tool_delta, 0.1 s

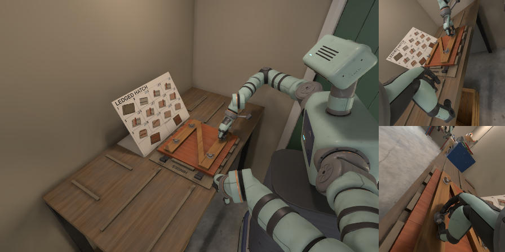R 182 664 781, 0 100 0, -74 0 -67, 7, tips 5 25 90, 16 50 92, 6 38 52. L 112 591 403, 0 100 0, 38 0 -92, 27, tips 13 -12 91, 13 -67 91, 6 -37 62. Base. Camera 713, 1 60 80, 100 -1 0

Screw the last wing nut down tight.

R499499502500500493506t502494501i500507500m500499502 L500500500500500500499t501500500i500500500m500500500 B500500500
